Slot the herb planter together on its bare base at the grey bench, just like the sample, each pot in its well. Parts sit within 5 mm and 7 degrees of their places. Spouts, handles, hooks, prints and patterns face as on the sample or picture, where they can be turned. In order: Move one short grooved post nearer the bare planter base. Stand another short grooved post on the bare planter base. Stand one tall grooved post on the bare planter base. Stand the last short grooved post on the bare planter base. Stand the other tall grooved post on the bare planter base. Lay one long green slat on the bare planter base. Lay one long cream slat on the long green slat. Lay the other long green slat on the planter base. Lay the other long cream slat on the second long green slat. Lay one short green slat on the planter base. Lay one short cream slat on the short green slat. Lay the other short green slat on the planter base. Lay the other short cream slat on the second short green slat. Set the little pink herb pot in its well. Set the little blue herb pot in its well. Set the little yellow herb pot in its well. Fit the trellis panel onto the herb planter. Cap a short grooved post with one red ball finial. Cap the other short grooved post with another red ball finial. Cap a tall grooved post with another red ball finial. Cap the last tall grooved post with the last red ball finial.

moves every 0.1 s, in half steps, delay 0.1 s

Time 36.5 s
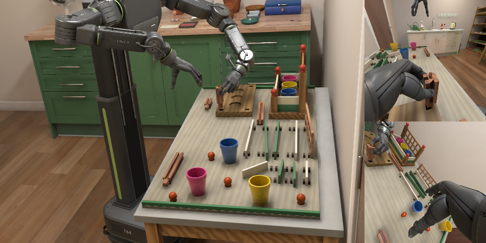C524 R490640647500600500599500516080t513490603i518589604m503590605r489590602l476588586e395577638 L526686738434575497510513599020t515479605i518445607m503446607r492467555l482467550e531617817

L499498503
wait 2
L501502502501498502500
L500506500
L499510498502496504500
L499512498
L500512500
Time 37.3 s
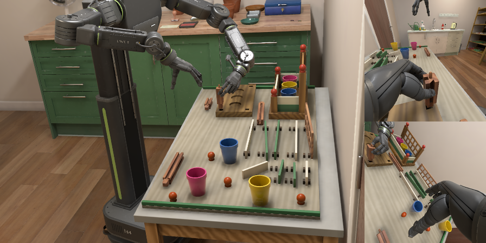C524 R490640647500600500599500516080t513490603i518589604m503590605r489590602l476588586e395577638 L526687738433574497509512599020t515479605i518445607m503446607r492467555l482467550e531617816

L498512501
L498510501
L499510503
L499510503
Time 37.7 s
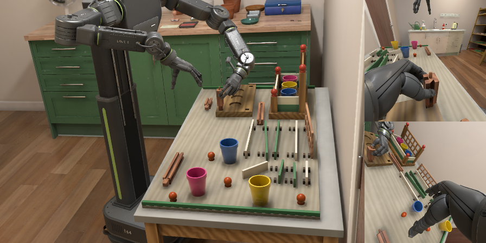C524 R490640647500600500599500516080t513490603i518589604m503590605r489590602l476588586e395577638 L526690738432574496508512599020t515479605i518445607m503446607r492467555l482467550e530619815

L499512503
L499516503
L499518503t496494499
L497520503t495492498
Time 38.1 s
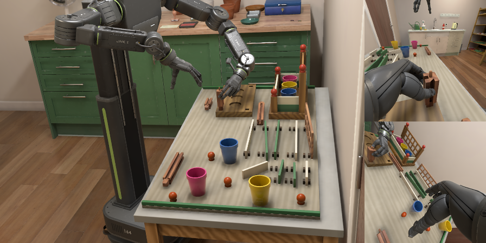C524 R490640647500600500599500516080t513490603i518589604m503590605r489590602l476588586e395577638 L526691738432574496508512599019t516477605i519445607m504445607r492467555l482467550e530620813

L497520503t494490497
L497518503t495484496
L497516503t496479494
L497518503t497475492
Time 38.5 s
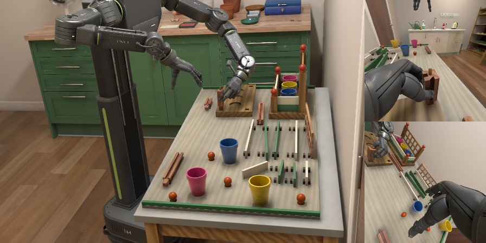C524 R490640647500600500599500516080t513490603i518589604m503590605r489590602l476588586e395577638 L526693738432573496508512599020t513480605i518447607m504447606r492467555l482467550e529621813

hold
hold
L499498503t497479493i499510497m500513495
hold
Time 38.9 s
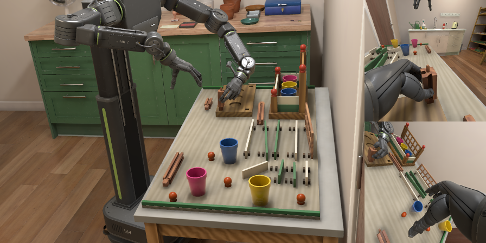C524 R490640647500600500599500516080t513490603i518589604m503590605r489590602l476588586e395577638 L526695738432574496508512599018t513476604i519445607m504445607r492467555l482467550e529622812

L497498503t498483494
hold
Lt500482495
hold
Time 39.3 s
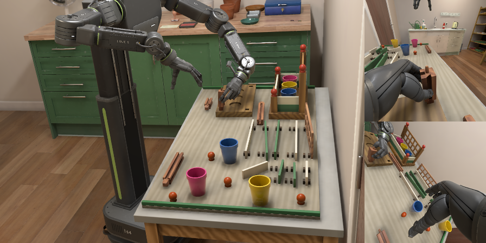C524 R490640647500600500599500516080t513490603i518589604m503590605r489590602l476588586e395577638 L526694738432574496508512599019t511477604i518445607m503445607r492467555l482467550e529622812

L496500502t500489497i500506499m501508497
Lt500498500i500501500m500502500
L495500503t500501500i500499500m500499500
Lt500501500i499499500m500499500
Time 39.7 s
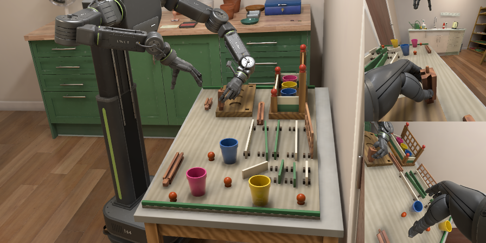C524 R490640647500600500599500516080t513490603i518589604m503590605r489590602l476588586e395577638 L526694738433574496508512599021t511478604i518444607m503444608r492467555l482467550e529622812

Lt500502499i499498499m500498499
Lt500502499i499498499m499498499
Lt501507500i500491499m500492499
Lt502513500i501488499m501489499
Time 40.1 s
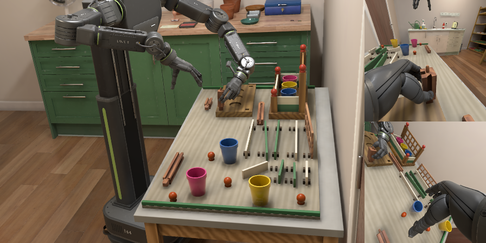C524 R490640647500600500599500516080t513490603i518589604m503590605r489590602l476588586e395577638 L526695738432574497508512599029t511482604i517440606m502440607r492467555l482467550e529622813

L503494503i502492499m502492499
L514484502t501504500m502497499
L523472502t500498500
L528468503i501501500
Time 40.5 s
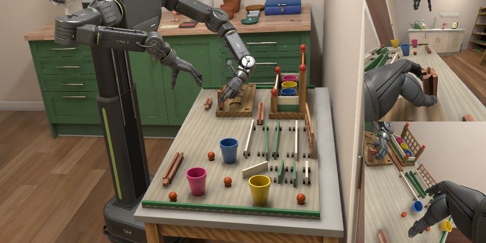C524 R490640647500600500599500516080t513490603i518589604m503590605r489590602l476588586e395577638 L527693738432574497508512599046t512491604i519433605m504433606r492467555l482467550e529621813

L524470504m501500500
L515480504
hold
hold
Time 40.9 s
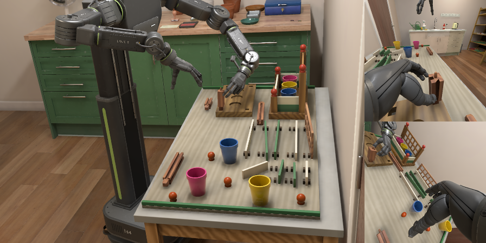C524 R490640647500600500599500516080t513490603i518589604m503590605r489590602l476588586e395577638 L531688738432574497508512599043t512489604i520433605m505433605r492467555l482467550e531618813

L498500501
hold
L498490501499502498500t500496501i500505500m500505500
L498468501499508494500t500490501i500510500m500510500
L498440501499514489500t500488500i500512500m500512500
L496408500499522483500t500488500i500507500m500513500
